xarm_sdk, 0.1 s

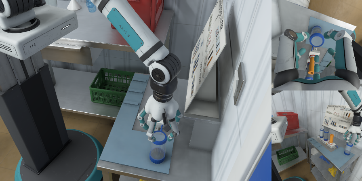R 713 -47 168, 0 0 -100, -93 36 0, 76, tips 0 -46 146, 43 -15 147, 27 38 147, -27 38 146, -44 -15 146. Base. Camera 920 -559 807, -39 66 -65, 86 50 -1
arm.set_servo_cartesian([713.2, -47.0, 168.4, 179.9, 0.1, -110.8])
arm.set_gripper_position(411)
arm.move_thumb(0.0, -46.3, 146.5)
arm.move_index(42.9, -14.6, 146.8)
arm.move_middle(26.8, 37.5, 146.8)
arm.move_ring(-27.0, 37.6, 146.1)
arm.move_little(-43.8, -14.7, 146.1)
base.move(0.0, 0.0, 0.0)

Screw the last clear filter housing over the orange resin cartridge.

arm.set_servo_cartesian([713.2, -46.3, 162.5, 179.9, 0.1, -110.9])
arm.set_gripper_position(412)
arm.move_thumb(0.0, -46.1, 146.1)
arm.move_index(41.9, -13.6, 146.8)
arm.move_middle(26.8, 36.5, 146.8)
arm.move_ring(-27.0, 37.7, 146.0)
arm.move_little(-43.9, -14.8, 146.0)
